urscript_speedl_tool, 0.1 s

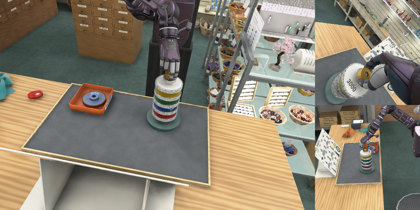R 88 424 654, 0 100 1, 16 1 -99, 29, tips 12 19 104, 20 60 105, 5 60 106, -8 34 51, -18 33 46. Base. Camera 661, 6 66 75, 100 -10 0

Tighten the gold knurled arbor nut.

speedl(in_tool([0.000, 0.000, 0.000, -0.02, 0.01, 2.09]), a=5)
rq_move(212)
set_thumb([0.000, 0.000, 0.000])
set_index([0.000, 0.000, 0.000])
set_middle([0.000, 0.000, 0.000])
set_ring([0.000, 0.000, 0.000])
set_little([0.000, 0.000, 0.000])
set_base([0.000, 0.000, 0.00])
